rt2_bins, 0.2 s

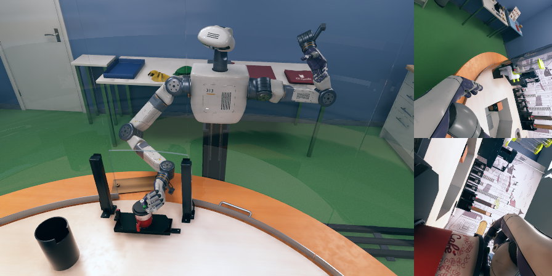R 616 -303 952, 66 -73 -19, 75 63 19, 1, tips 14 35 105, 19 57 108, 6 45 63, -10 43 56, -22 41 51. L 217 398 1429, 85 -51 -12, -38 -77 51, 96, tips 15 12 123, 21 -106 124, 4 -106 125, -13 -107 122, -28 -104 102. Base. Camera 1372 -43 1823, -83 -1 -56, -2 100 2

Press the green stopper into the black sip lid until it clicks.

0 128 127 127 130 127 128 255 128 128 128 128 128 128 128 128 128 128 128 128 128 128 128 128 128 128 128 128 128 0 128 128 128 128 128 128 128 128 128 128 128 128 128 128 128 128 128 128
